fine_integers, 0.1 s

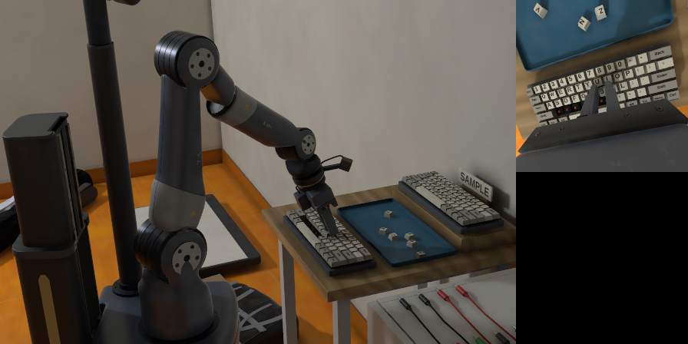R 383 229 46, 32 11 -94, 32 -95 0, 15. Camera 300 -1347 816, -4 93 -37, 100 2 -6
38339,22904,4559,-30046,-4920,-5177,1466

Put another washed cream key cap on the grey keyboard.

38318,22941,4550,-30004,-4906,-5260,1866
